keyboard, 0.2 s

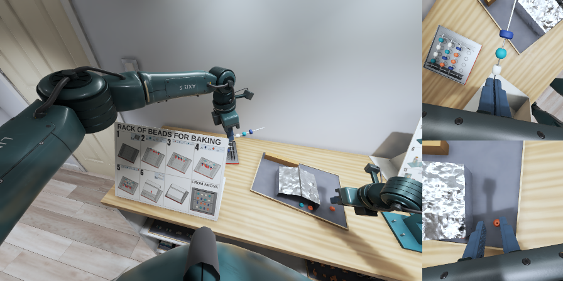R 444 504 259, 7 92 39, 99 -1 -16, 24. L 69 348 423, 21 98 4, 20 0 -98, 1. Base. Camera 575, 0 65 76, 100 0 0

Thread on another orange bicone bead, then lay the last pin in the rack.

R> d2 f12 L> x1
